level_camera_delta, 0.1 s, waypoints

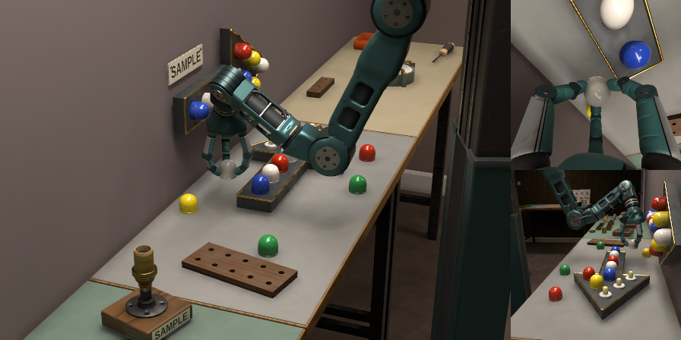R -66 800 1822, 0 100 4, 9 4 -100, 34, tips 0 -23 151, 24 14 152, -22 12 152. Base. Camera 887, 0 41 91, 100 0 0

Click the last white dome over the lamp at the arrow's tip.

R568483609500511499485t500530482i461479472m539479470 B500500500
